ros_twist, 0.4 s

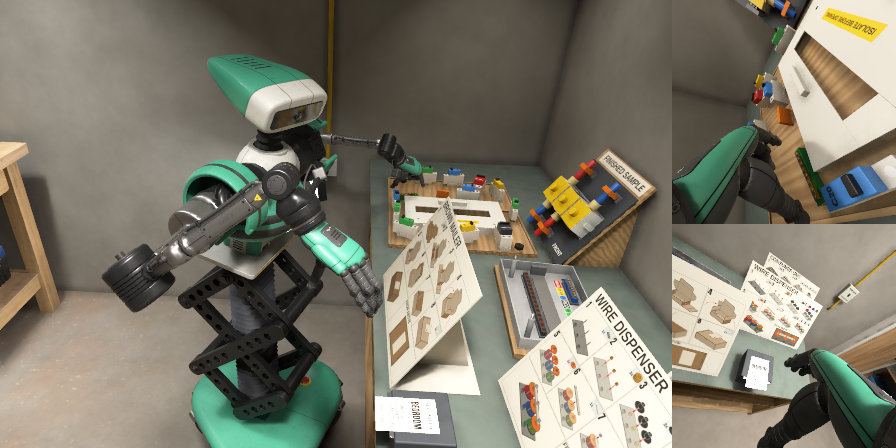R 430 -407 310, 0 0 -100, 100 0 0, 96, tips 15 -12 123, 21 106 124, 4 106 125, -13 107 122, -28 104 102. L 280 588 68, -20 39 -90, -87 -49 -1, 68, tips 15 10 124, 15 -104 124, 7 -43 74, -10 -40 66, -21 -39 60. Base. Camera 678 -1037 826, -34 80 -49, 92 40 3

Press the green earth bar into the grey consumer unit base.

right_twist: {linear: {x: 0.000, y: 0.000, z: 0.000}, angular: {x: 0.00, y: 0.00, z: 0.00}}
right_gripper: {position: 0.096}
right_thumb: {thumb_x: 0.000, thumb_y: 0.000, thumb_z: 0.000}
right_index: {index_x: 0.000, index_y: 0.000, index_z: 0.000}
right_middle: {middle_x: 0.000, middle_y: 0.000, middle_z: 0.000}
right_ring: {ring_x: 0.000, ring_y: 0.000, ring_z: 0.000}
right_little: {little_x: 0.000, little_y: 0.000, little_z: 0.000}
left_twist: {linear: {x: 0.000, y: 0.000, z: -0.026}, angular: {x: 0.00, y: 0.00, z: 0.00}}
left_gripper: {position: 0.069}
left_thumb: {thumb_x: 0.000, thumb_y: 0.000, thumb_z: 0.000}
left_index: {index_x: 0.000, index_y: 0.000, index_z: 0.000}
left_middle: {middle_x: 0.000, middle_y: 0.000, middle_z: 0.000}
left_ring: {ring_x: 0.000, ring_y: 0.000, ring_z: 0.000}
left_little: {little_x: 0.000, little_y: 0.000, little_z: 0.000}
cmd_vel: {linear: {x: 0.000, y: 0.000}, angular: {z: 0.000}}
